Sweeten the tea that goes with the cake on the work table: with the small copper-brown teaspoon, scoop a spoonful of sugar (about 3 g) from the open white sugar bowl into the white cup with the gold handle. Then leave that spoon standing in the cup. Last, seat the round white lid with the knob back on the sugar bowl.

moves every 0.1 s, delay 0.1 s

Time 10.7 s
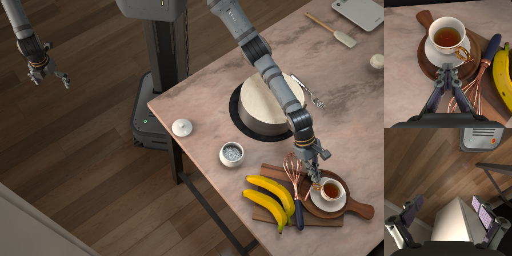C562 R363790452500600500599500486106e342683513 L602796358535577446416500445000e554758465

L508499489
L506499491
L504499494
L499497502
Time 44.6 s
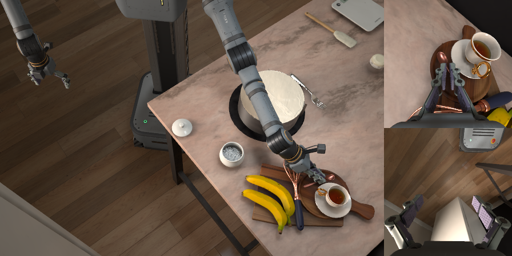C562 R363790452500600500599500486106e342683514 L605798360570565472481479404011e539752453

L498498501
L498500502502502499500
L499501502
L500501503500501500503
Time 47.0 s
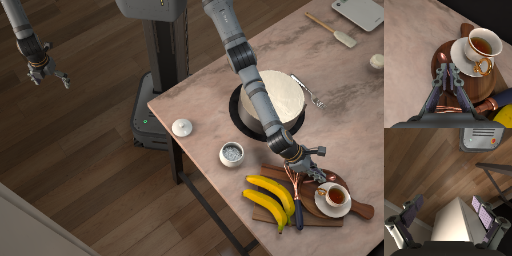C562 R363790452500600500599500486106e342683514 L606798360571565472476485404005e540752453

L507501502
L507501502498500500500
L506501502498500500500
hold
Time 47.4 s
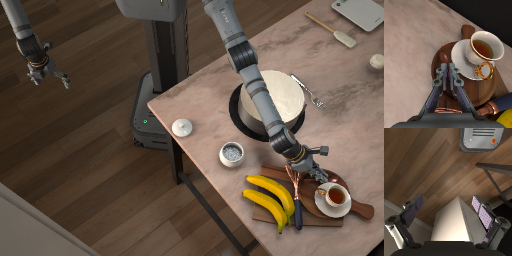C562 R363790452500600500599500486106e342683513 L608798360571565471476484404004e541751453

hold
hold
hold
L501499502
L501498502
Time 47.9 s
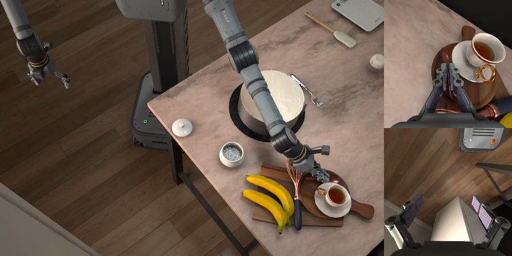C562 R363790452500600500599500486106e342683513 L609798360570565471476483404004e541751453

L502496502
L501495502
L501493502
L500492503500500500495
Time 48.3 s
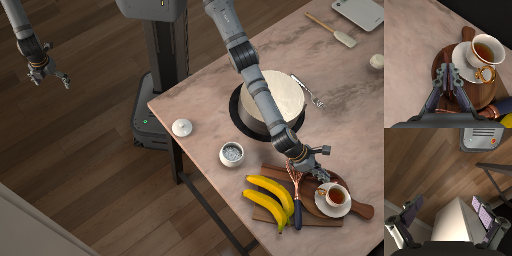C562 R363790452500600500599500486106e342683514 L610798360571565471476483404004e541751453

L500490505
L499489506
L500491506
hold
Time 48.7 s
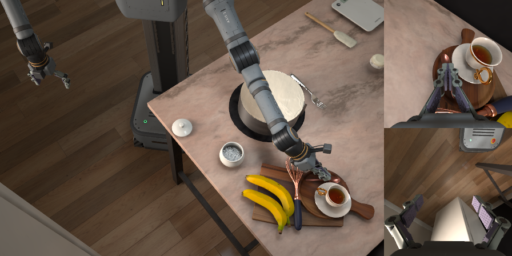C562 R363790452500600500599500486106e342683514 L610796361570565471476483404000e542753454

hold
hold
hold
L499498502
R500503502e502502497 Le500502499
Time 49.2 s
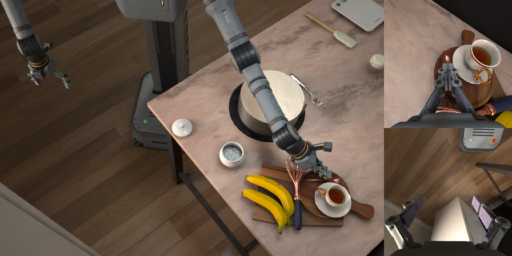C562 R363790452500600500599500486106e342683514 L610795361570565471476483404000e543754455

R500508502e502507497 Le500507499
R499514502e502513497 L500498502e501512499
R499517502e502517498 L500498501e502515499
R499517501e502517498 Le501515499
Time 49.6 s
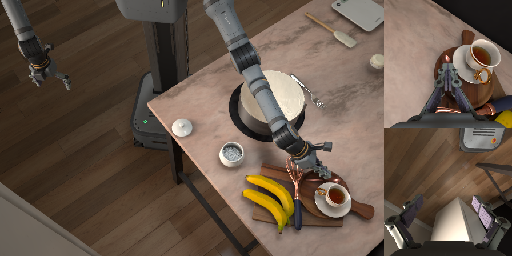C562 R363793452500600500599500486106e342685513 L610794362571565471476483404000e543756455

R500514502e502514498 L499499501
hold
R500503502
L500498502
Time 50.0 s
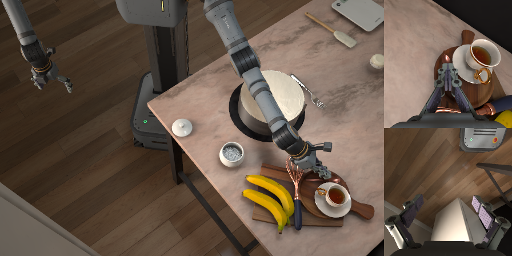C562 R363797452500600500599500486106e342691514 L610795361570565471476483404000e544761456

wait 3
L499501501499498502511
L499502500498497504500
L498504499497495506500
L497504498497495506500
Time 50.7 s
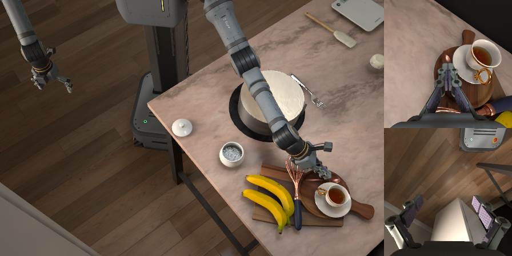C562 R363797452500600500599500486106e342691513 L610795361570566472479481404003e543759454

L497505499497496505500
L498505501
L499505502
L499504502
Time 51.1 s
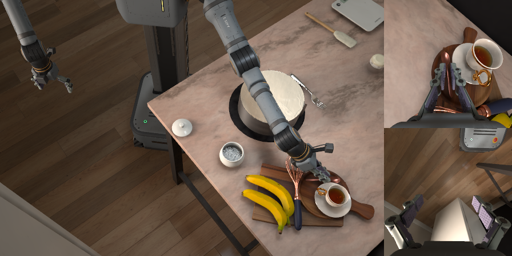C562 R363797452500600500599500486106e342691513 L609797360567569473484477404011e543757453

L499503502
L499502501500500500496
L500501500
L500500499
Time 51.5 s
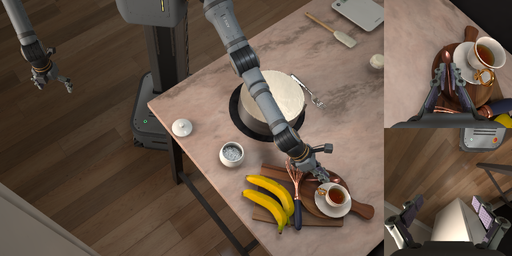C562 R363797452500600500599500486106e342691513 L609798361567569472484477404010e543757453

hold
hold
L500500500
L500500500
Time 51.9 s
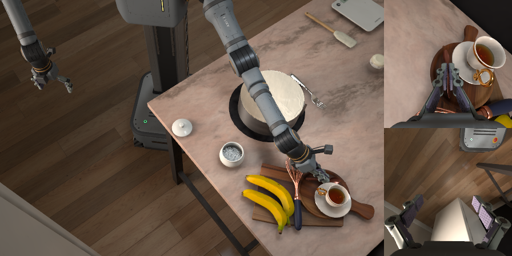C562 R363797452500600500599500486106e342691513 L609798360567569473484477404003e542755452

L500500500
hold
hold
hold
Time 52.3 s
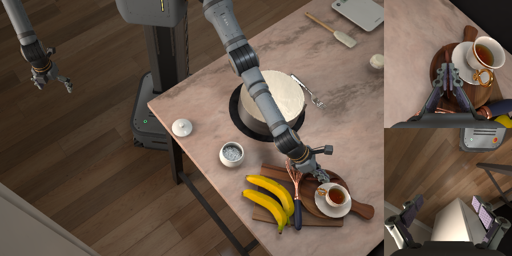C562 R363797452500600500599500486106e342691513 L609798359567569473484477404003e541753451

L500499502
L500498502
L500496503
L500494504
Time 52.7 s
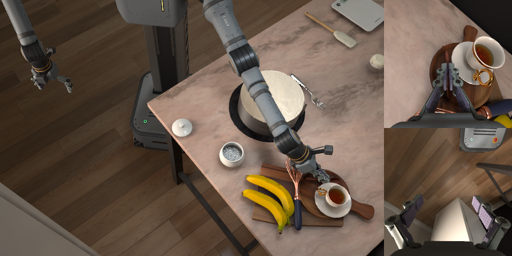C562 R363797452500600500599500486106e342691513 L609798359567569473484477404002e542753451

L500492505
L500490505
L500492505
hold
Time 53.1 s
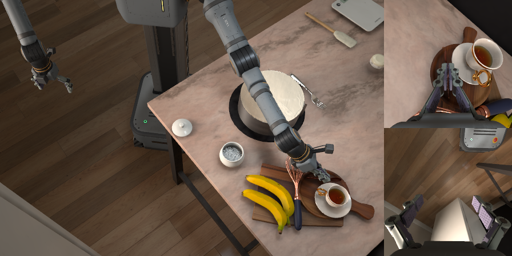C562 R363797452500600500599500486106e342691513 L609796360567569473484477404002e543756453

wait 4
L499498502
hold
hold
hold
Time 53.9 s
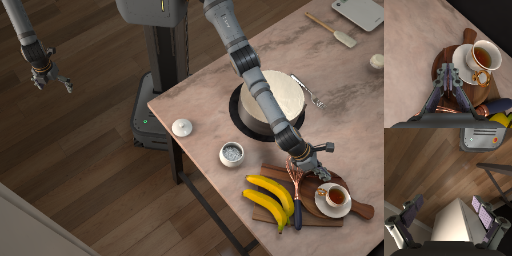C562 R363797452500600500599500486106e342691513 L609796360567569473484477404002e543756453

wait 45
L499497502
L499495503
L498491505
L497487508
L497485509
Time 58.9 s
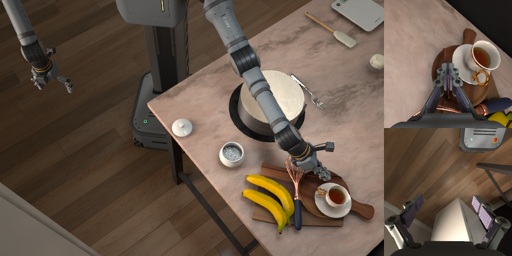C562 R363797452500600500599500486106e342691513 L609794361567569473484477404002e544758454

L497486509
L498489507
hold
hold
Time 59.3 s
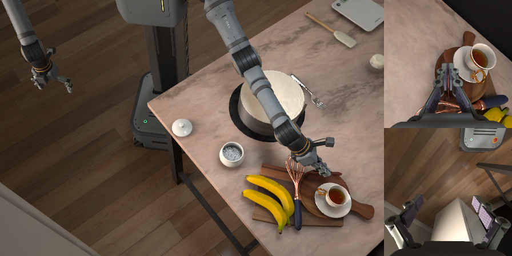C562 R363797452500600500599500486106e342691513 L608790363567569472484477404002e545761456

hold
hold
R499498502 L500498502
R499495502e501495498 L500494502e499494499
R499490502e502489498 L500489502e499489499
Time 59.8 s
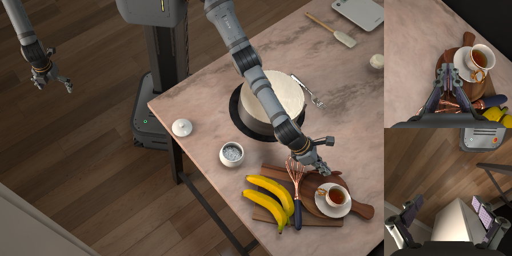C562 R363797452500600500599500486106e342691514 L608790363567569473484477404002e545760456

R499483502e502482497 L499483502e499482498
R500478502e502476496 L499477502e498477498
R500472502e502472498 L499471502e499472498
R500467502e502469500 L499466502e499469498
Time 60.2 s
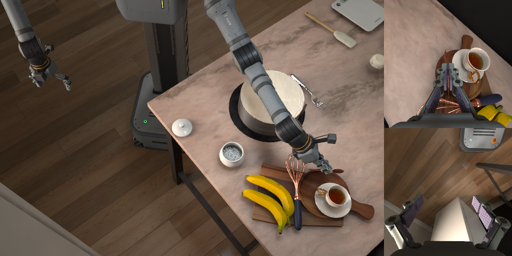C562 R363792452500600500599500486106e342687514 L608785363567569473484477404002e545757456

R499464502e502468501 L500464502e499467498
R499465502e502468500 L500464502e499467498
R499467502e502468498 L500467501e499468498
R499470502e502469497 L499469501e498469498
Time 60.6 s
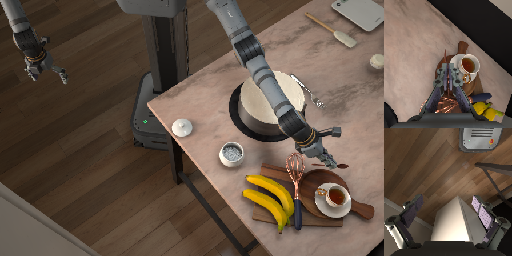C562 R363780452500600500599500486106e342675515 L608773363567569473484477404002e545745456

R499470501e502469497 L499470501e498469498
R499470501e502469497 L499469501e498469498
R500471502e502469497 L500470502e499470498
R500470502e502469497 L500469502e499470498
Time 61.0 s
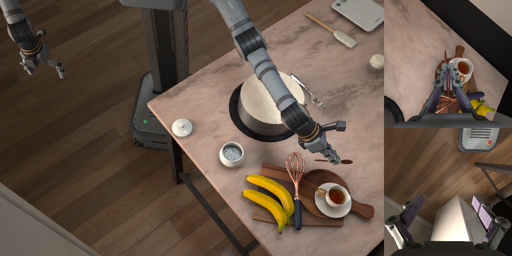C562 R363772452500600500599500486106e342668515 L608765363567569473484477404002e545738456

R500471502e502470497 L500471502e499470498
R499472502e502470497 L500472502e498470498
R499472502e502470497 L499471502e498470498
R499471502e502470497 L499470502e498470498
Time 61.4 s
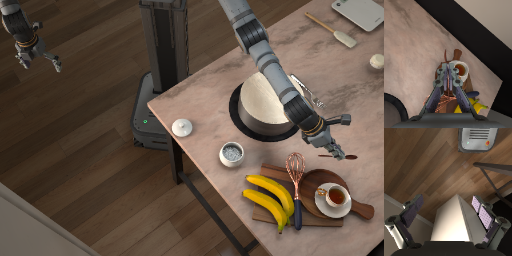C562 R363763452500600500599500486106e342659515 L608756363567569473484477404002e545729456

R499472502e502470497 L499471502e498470498
R499470502e502469497 L500470502e498469498
R500471502e502469497 L500470502e498469498
R500471502e502469497 L500470502e498469498
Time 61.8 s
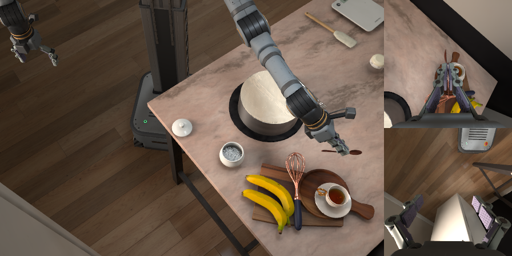C562 R363754452500600500599500486106e342650515 L608747363567569473484477404002e545720456

R500470502e502469497 L499470502e498469498
R499470502e502469497 L499469502e498469498
R499470502e502469497 L499469502e498469498
R499471502e502469497 L499470502e498469498
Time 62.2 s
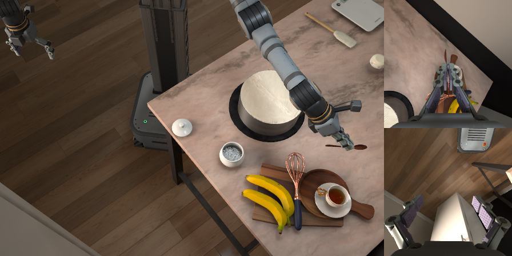C562 R363745452500600500599500486106e342641515 L608737363567569473484477404002e545711456

R499473502e502469495 L500473502e498469498
R499478502e503470493 L500477502e498471498
R499483502e503477493 L500483502e498478498
Re503485495
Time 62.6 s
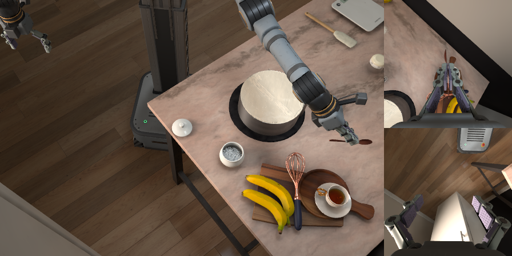C562 R363736452500600500599500486106e342630514 L608729363567569473484477404002e545700456

R500495502
hold
hold
hold
L495501500498499500500
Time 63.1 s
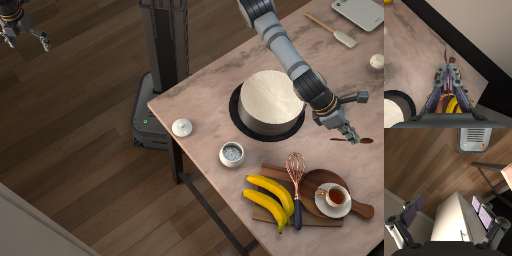C562 R363735452500600500599500486106e342629513 L608728363567569473484477404002e545699456

L488505498495499500500
L476512493490498500500
L465519490485496500500
L453527489479495501500
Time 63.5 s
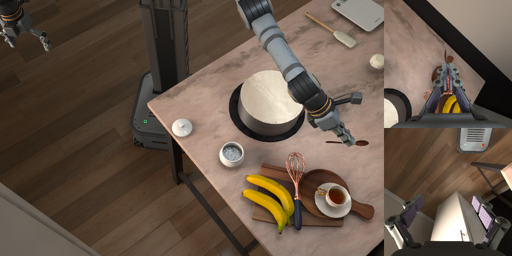C562 R363735452500600500599500486106e342629514 L604730362567567469485471405002e544701457

L444532489476495502500
L439536493474495504500
L437537497473495507500
L436538502473495510500
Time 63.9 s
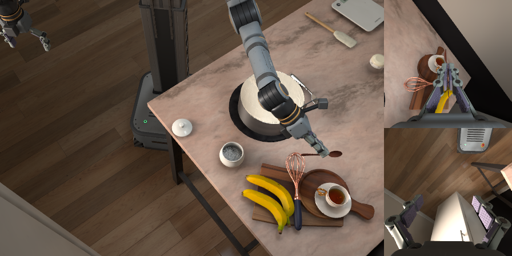C562 R363735452500600500599500486106e342629513 L584742358568558455493445417002e537716465

L436538507473496512500
L437538512474496515500
L437537516474496517500
L438536521475495519500
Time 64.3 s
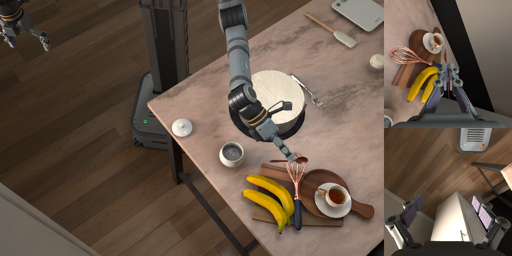C562 R363735452500600500599500486106e342629513 L567753360563553444504425434002e531726472

L439535525475495521500
L441533530475494523500
L442532534475494525500
L444530538476493527500
